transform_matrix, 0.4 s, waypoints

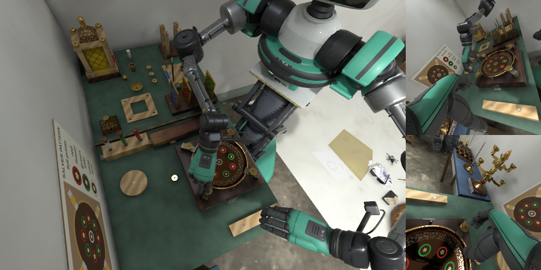R 558 74 131, -2 -1 -100, 84 54 -2, 52, tips 14 13 124, 24 80 125, 6 80 125, -10 40 66, -21 39 59. L 514 321 208, 5 -17 -98, -24 95 -18, 92, tips 15 7 124, 21 -100 126, 4 -101 125, -12 -101 122, -27 -100 105. Base. Camera 755 188 805, -40 -31 -86, -71 70 8
right matrix: -0.542 0.840 -0.021 0.558 0.840 0.542 -0.011 0.074 0.002 -0.024 -1.000 0.131; gripper: 0.052; thumb: 0.014 0.013 0.124; index: 0.024 0.080 0.125; middle: 0.006 0.080 0.125; ring: -0.010 0.040 0.066; little: -0.021 0.039 0.059
left matrix: -0.970 -0.240 0.049 0.514 -0.245 0.954 -0.171 0.321 -0.005 -0.178 -0.984 0.208; gripper: 0.092; thumb: 0.015 0.007 0.124; index: 0.021 -0.100 0.126; middle: 0.004 -0.101 0.125; ring: -0.012 -0.101 0.122; little: -0.027 -0.100 0.105
base: 0.000 0.000 0.000

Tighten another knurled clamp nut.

right matrix: -0.617 0.787 -0.011 0.569 0.787 0.617 -0.009 0.102 -0.001 -0.014 -1.000 0.125; thumb: 0.014 0.012 0.124; index: 0.024 0.081 0.126; middle: 0.006 0.081 0.126; ring: -0.010 0.040 0.065
left matrix: -0.970 -0.239 0.047 0.514 -0.244 0.955 -0.168 0.321 -0.005 -0.175 -0.985 0.208; thumb: 0.015 0.006 0.124; index: 0.021 -0.101 0.125; ring: -0.012 -0.101 0.121
